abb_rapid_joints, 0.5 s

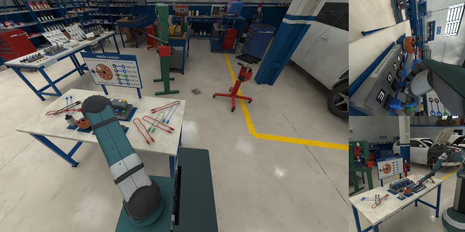R joints 49 53 99 -31 -47, 490 -515 880, -3 -64 -77, 97 -21 15, 1, tips 13 36 125, 16 58 126, 7 45 62. Torso joints 673. Base. Head -85 45. Camera -53 92 1628, 6 -71 -71, -100 -9 0
MoveAbsJ [48.9,53.1,99.5,-31.0,-47.3], vmax, fine, tool0;
g_MoveTo 0.5;
Set_thumb [12.7,36.4,125.0];
Set_index [15.9,58.3,126.3];
Set_middle [6.6,45.4,62.2];
Set_torso [673.4];
Set_base [0.0,0.0,0.0];
Set_head [-85.0,44.8];

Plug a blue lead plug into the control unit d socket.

MoveAbsJ [48.9,53.4,98.9,-29.8,-48.0], vmax, fine, tool0;
g_MoveTo 0.0;
Set_thumb [16.1,53.1,119.7];
Set_index [18.7,40.5,119.2];
Set_middle [6.6,45.5,62.2];
Set_head [-85.1,44.8];
